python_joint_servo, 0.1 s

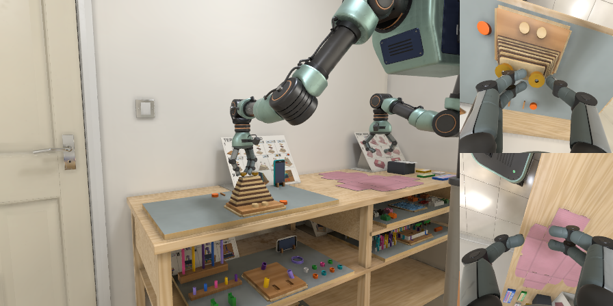R joints 4 -2 111 -2 -115 -31, 422 -229 192, 0 0 -100, 87 50 0, 35, tips 0 -26 130, 12 26 131, -12 25 131. L joints 3 38 92 38 -95 -70, 432 446 155, 0 0 -100, -31 95 0, 31, tips 0 24 146, 12 -23 147, -12 -23 147. Torso joints 870. Base. Camera -496 835 326, 93 -34 -10, -34 -94 -2
right.servo_j([0.066, -0.034, 1.937, -0.038, -2.002, -0.533])
right.gripper.move(0.035)
right.move_thumb(0.000, -0.026, 0.130)
right.move_index(0.012, 0.026, 0.131)
right.move_middle(-0.012, 0.025, 0.131)
left.servo_j([0.057, 0.656, 1.607, 0.655, -1.659, -1.229])
left.gripper.move(0.031)
left.move_thumb(0.000, 0.024, 0.146)
left.move_index(0.012, -0.023, 0.147)
left.move_middle(-0.012, -0.023, 0.147)
torso.move(0.870)
base.move(0.000, 0.000, 0.000)

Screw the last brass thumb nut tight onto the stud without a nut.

right.move_index(0.012, 0.025, 0.131)
left.servo_j([0.058, 0.655, 1.605, 0.658, -1.660, -0.735])
